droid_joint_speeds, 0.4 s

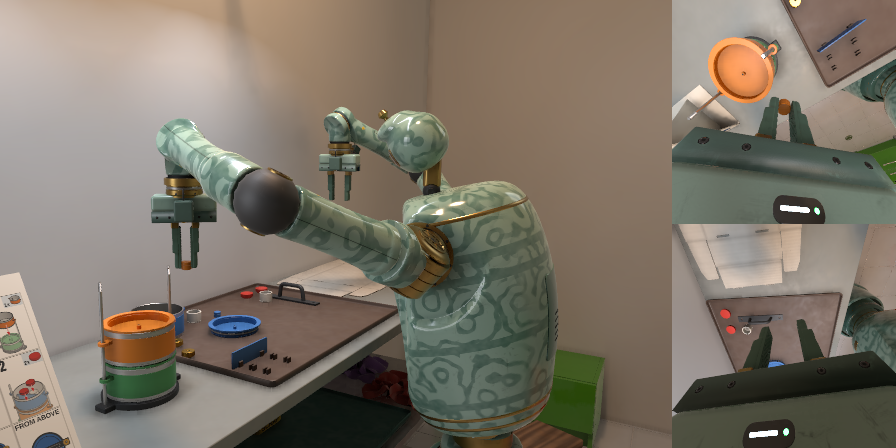R joints 150 59 -102 94 -129 153 64, 464 -355 308, -1 0 -100, -100 -1 1, 36. L joints 145 56 -109 94 -114 129 -68, 506 340 246, 0 0 -100, -85 -53 0, 16. Torso joints 202. Base. Camera -100 1202 462, 34 -93 -14, -94 -35 1

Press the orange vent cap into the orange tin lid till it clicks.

[0.00, 0.00, 0.00, 0.00, 0.00, 0.00, 0.00, 0.67, -0.04, -0.24, -0.14, -0.81, -0.14, 0.10, 0.03, 1.00, 0.000, 0.000, 0.000, 0.000]
